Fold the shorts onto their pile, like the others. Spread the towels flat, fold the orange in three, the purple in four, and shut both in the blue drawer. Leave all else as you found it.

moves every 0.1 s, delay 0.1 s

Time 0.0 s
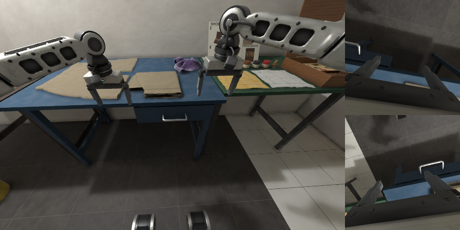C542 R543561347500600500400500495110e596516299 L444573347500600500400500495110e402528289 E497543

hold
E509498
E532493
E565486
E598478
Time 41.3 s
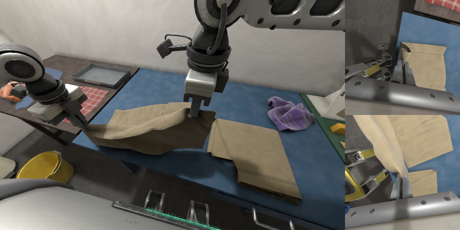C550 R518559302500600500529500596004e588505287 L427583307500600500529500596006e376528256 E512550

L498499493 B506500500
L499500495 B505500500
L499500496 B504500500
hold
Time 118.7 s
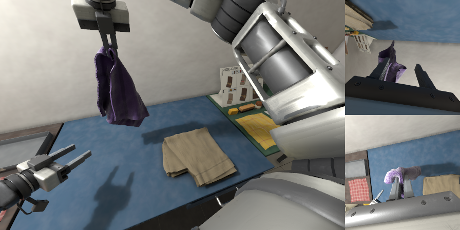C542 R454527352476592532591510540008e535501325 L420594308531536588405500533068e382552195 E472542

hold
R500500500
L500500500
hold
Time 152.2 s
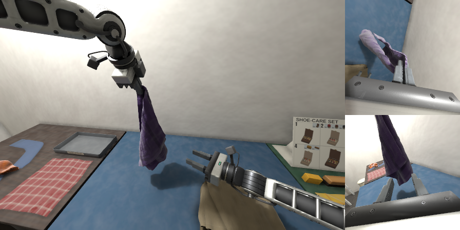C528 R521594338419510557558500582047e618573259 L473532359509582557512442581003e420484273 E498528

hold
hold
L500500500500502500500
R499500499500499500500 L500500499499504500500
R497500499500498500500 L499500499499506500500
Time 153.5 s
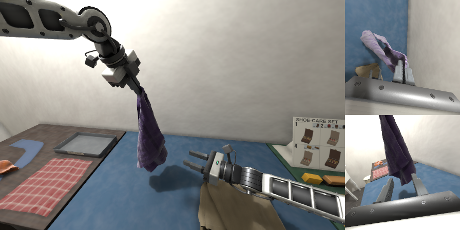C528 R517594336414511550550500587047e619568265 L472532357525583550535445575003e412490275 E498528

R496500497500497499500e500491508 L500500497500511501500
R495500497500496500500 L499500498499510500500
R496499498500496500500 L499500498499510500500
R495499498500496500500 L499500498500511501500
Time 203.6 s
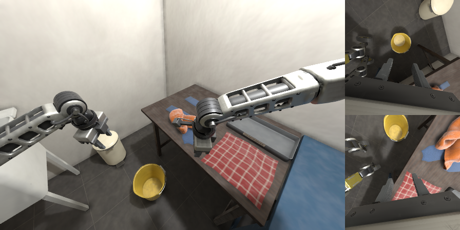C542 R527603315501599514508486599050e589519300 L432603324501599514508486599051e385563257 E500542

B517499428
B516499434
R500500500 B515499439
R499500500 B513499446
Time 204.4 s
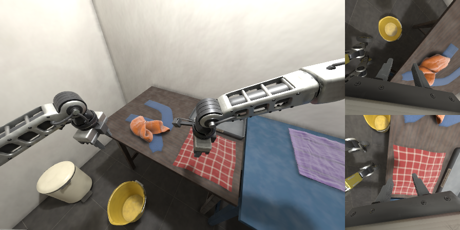C542 R527603315501599514508486599050e592519299 L432604324501599514508486599051e386563262 E500542

L499500500 B503500486
hold
hold
hold
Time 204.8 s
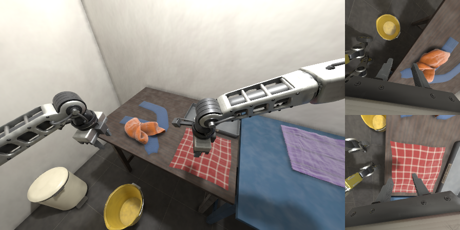C542 R527603315501599514508486599050e591519299 L432603324501599514508486599051e386563261 E500542

L500500500
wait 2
E503501
E520507
E546515
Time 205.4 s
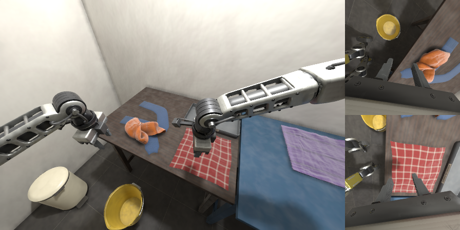C542 R527603315501599514509486599050e592519298 L433603324502599514509486599051e386562262 E500542

E566522
E568523
E548516
hold
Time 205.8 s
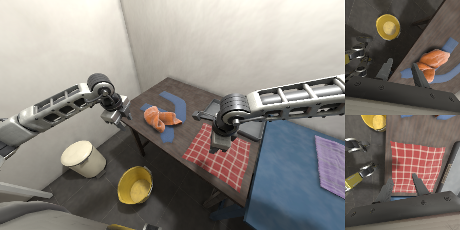C546 R545602308504599513530486594050e604518278 L455602338505599513530486594051e396561288 E513546

hold
hold
hold
hold
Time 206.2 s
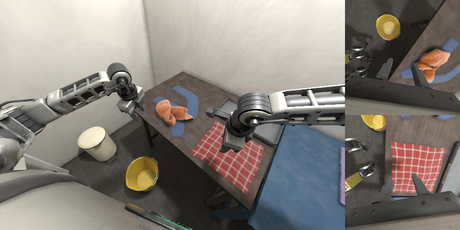C548 R552601305505599513538486591050e608517269 L464601342506599513539486591051e401561297 E518548

hold
B501500500
B510500496
B524500489
B535499483
B536499482
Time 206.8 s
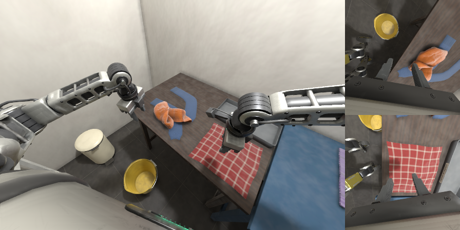C547 R552601305505599513538486591050e608517269 L465601342506599513539486591051e400561295 E518548

B525500488
hold
hold
hold
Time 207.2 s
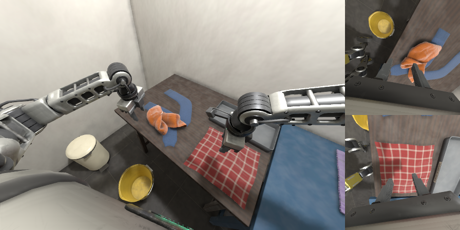C548 R552602305505599513538487591050e608517269 L464602342506599513539486591051e401561297 E518548

hold
hold
hold
L505500501500501500500
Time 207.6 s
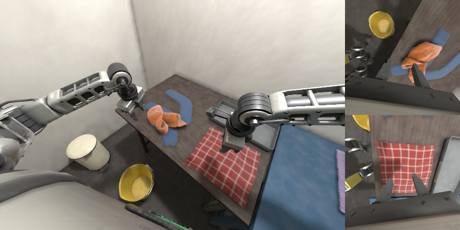C548 R552601305505599513538486591050e608517269 L464601342506599513539486591051e401561297 E518548

L511500504499503500500
L519501507499505501500
L524502508499506501500
L529503509498508501500
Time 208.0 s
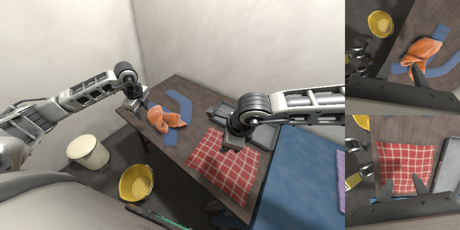C548 R552601305505599513538486591050e608517269 L472602345506599511545488589051e408564302 E518548

L531504511498509501500
L533506511498509501500
L532507510499509501500
L531508510499509501500
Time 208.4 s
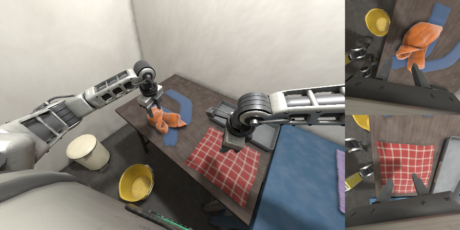C548 R552601305505599513538486591050e608517269 L485604349505600507556491582051e422566309 E518548

L531509510499509502500
L531509510499509502500
L530510509498509501500
L529511509498509501500
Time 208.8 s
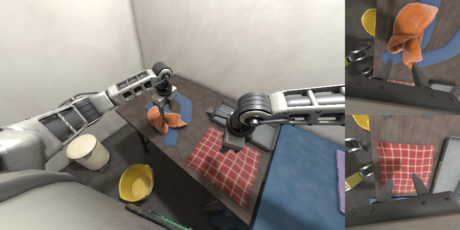C548 R552601305505599513538486591050e608517269 L499609353503600504567495574051e436567314 E518548

L529513509499509501500
L528516508499509502500
L527518508499509502497
L524518507499508501500
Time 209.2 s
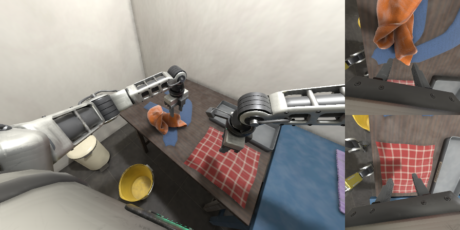C548 R552601305505599513538486591050e608517269 L511615357501600501577499564048e451566317 E518548

L521517506500507501500
L515513504500505501500
L510508503500504500500
L505505502
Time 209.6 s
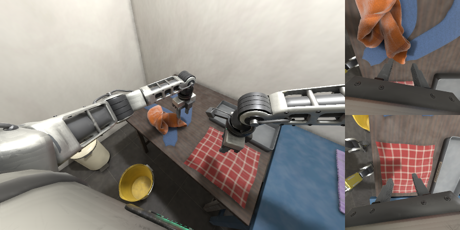C548 R552602305505599513538486591050e608517269 L518621359500600500582500557048e460565316 E518548

L502502500
hold
hold
L500503499
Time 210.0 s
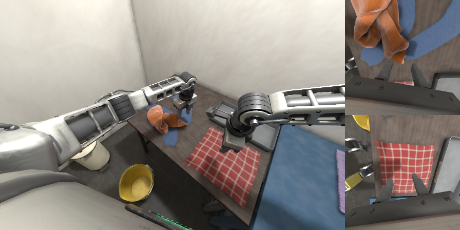C548 R552602305505599513538486591050e608517269 L518621359500600500582500557048e460565316 E518548

L502505498500499500500
L503509497500498500500
L504511496
L503514496500499500500
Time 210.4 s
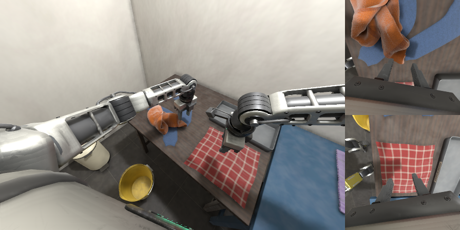C548 R552602305505599513538486591050e608517269 L519624358500600500581500558048e461566316 E518548

L504516496500498500500
L503517497
L502517498
L501517499
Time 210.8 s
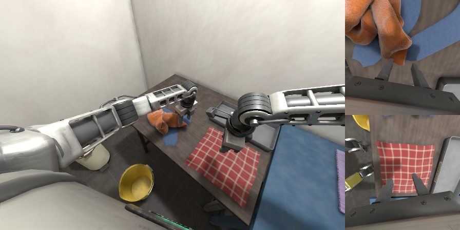C548 R552602305505599513538486591050e608517269 L520632357500600500580500560048e463569314 E518548

L500517499
L500516499
L500514500
L500511500
